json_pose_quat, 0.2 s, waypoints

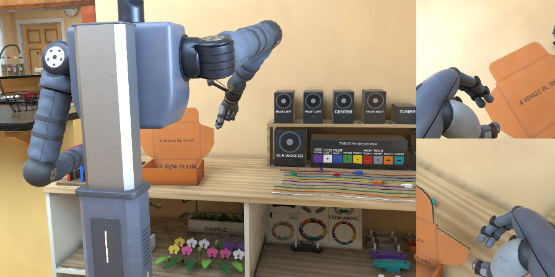R 689 -87 219, -2 36 -93, 99 13 3, 23, tips 15 27 125, 24 65 125, 6 66 125, -10 40 66, -21 39 60. L 515 246 173, 84 -33 -42, -40 13 -91, 29, tips 15 -25 125, 23 -69 125, 6 -69 125, -10 -40 66, -21 -39 60. Base. Camera -1089 -504 479, 95 25 -17, 25 -97 -3
{"right": {"position": [0.689, -0.087, 0.219], "rotation": [0.125, -0.645, -0.742, -0.132], "gripper": 0.023, "thumb": [0.015, 0.027, 0.125], "index": [0.024, 0.065, 0.125], "middle": [0.006, 0.066, 0.125], "ring": [-0.010, 0.040, 0.066], "little": [-0.021, 0.039, 0.060]}, "left": {"position": [0.515, 0.246, 0.173], "rotation": [0.297, -0.483, 0.692, -0.447], "gripper": 0.029, "thumb": [0.015, -0.025, 0.125], "index": [0.023, -0.069, 0.125], "middle": [0.006, -0.069, 0.125], "ring": [-0.010, -0.040, 0.066], "little": [-0.021, -0.039, 0.060]}, "base": [0.000, 0.000, 0.000]}

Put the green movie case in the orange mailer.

{"right": {"position": [0.687, -0.084, 0.218], "rotation": [0.142, -0.651, -0.734, -0.128], "gripper": 0.024, "index": [0.024, 0.066, 0.125], "middle": [0.006, 0.066, 0.126]}, "left": {"position": [0.516, 0.252, 0.179], "rotation": [0.279, -0.550, 0.689, -0.380], "little": [-0.021, -0.040, 0.059]}}
